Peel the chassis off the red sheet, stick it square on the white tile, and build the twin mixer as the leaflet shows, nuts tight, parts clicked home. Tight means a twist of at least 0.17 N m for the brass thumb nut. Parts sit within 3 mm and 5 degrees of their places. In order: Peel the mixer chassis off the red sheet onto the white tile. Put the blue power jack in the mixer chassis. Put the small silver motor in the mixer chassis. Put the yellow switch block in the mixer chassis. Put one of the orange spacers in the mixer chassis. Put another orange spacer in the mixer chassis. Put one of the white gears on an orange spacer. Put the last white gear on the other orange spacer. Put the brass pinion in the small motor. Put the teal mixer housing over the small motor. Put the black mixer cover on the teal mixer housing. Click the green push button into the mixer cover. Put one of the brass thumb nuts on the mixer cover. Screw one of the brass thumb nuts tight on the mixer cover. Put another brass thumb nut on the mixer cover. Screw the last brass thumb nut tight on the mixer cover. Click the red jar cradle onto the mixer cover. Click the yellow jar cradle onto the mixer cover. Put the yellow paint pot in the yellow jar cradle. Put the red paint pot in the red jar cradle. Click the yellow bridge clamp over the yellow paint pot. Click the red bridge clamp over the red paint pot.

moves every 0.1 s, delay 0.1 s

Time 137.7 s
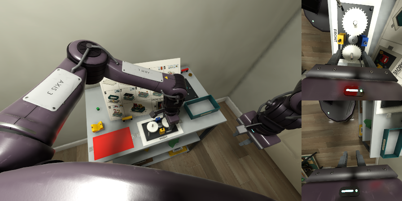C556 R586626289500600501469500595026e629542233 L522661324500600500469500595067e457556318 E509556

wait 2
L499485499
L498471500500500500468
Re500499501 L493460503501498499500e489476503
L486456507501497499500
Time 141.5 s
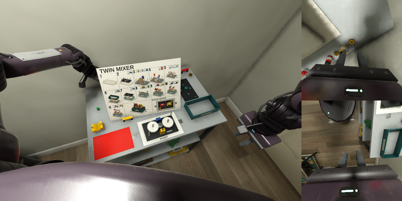C556 R586626289500600501469500595026e630541232 L427656390516594530411500546035e399552304 E509556

L500510498
hold
hold
hold
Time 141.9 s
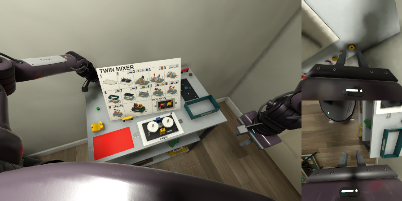C556 R586626289500600501469499595026e630541232 L427662389516594531411500546035e401555305 E509556

hold
hold
hold
L501498499
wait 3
L501510501
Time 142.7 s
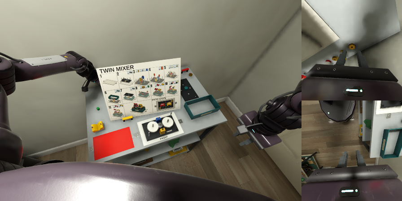C556 R586626289500600501469500595026e630541232 L427661389516594531411500546035e401555305 E509556

L502519503
L502519502
L501513500
L500506498
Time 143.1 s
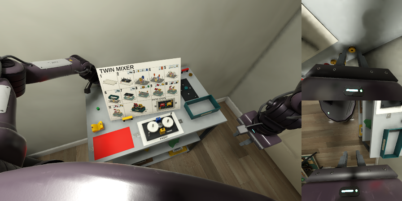C556 R586626289500600501469500595026e630541232 L428668391516594530411500546035e404559307 E509556

hold
hold
L499499499500500500465
hold
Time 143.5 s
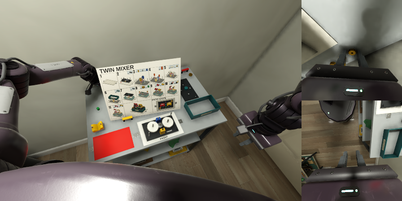C556 R586626289500600501469499595026e630541232 L428670390516594531411500546035e405561307 E509556

hold
hold
hold
hold
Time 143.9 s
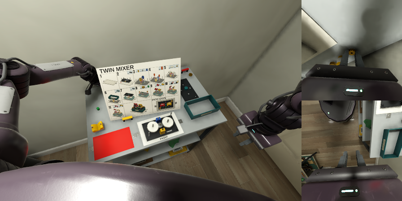C556 R586626289500600501469500595026e630541232 L428670390516594530411500546018e405561307 E509556

hold
hold
L500485499
L500469499
L500456499e490476496
